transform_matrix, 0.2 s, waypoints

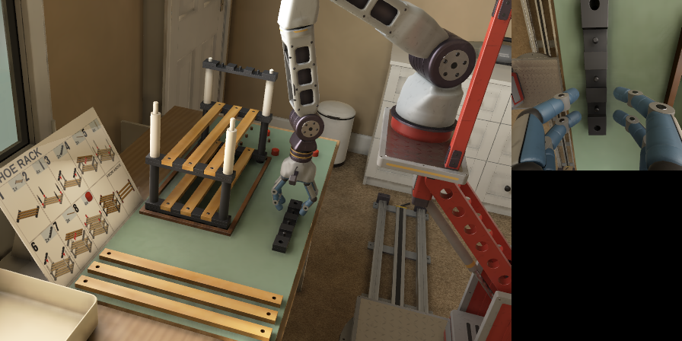R 460 144 68, 0 -1 -100, 100 0 0, 46, tips 19 -31 146, 18 31 146, -18 31 147, -18 -31 147. Base. Camera 330 1387 855, 17 -86 -49, -96 -25 11
matrix: -0.003 1.000 -0.005 0.460 1.000 0.003 -0.007 0.144 -0.007 -0.005 -1.000 0.068; gripper: 0.046; thumb: 0.019 -0.031 0.146; index: 0.018 0.031 0.146; middle: -0.018 0.031 0.147; ring: -0.018 -0.031 0.147
base: 0.000 0.000 0.000

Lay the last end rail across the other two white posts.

matrix: -0.011 1.000 -0.003 0.461 1.000 0.011 0.000 0.143 0.000 -0.003 -1.000 0.068; gripper: 0.047
base: 0.000 0.033 0.001
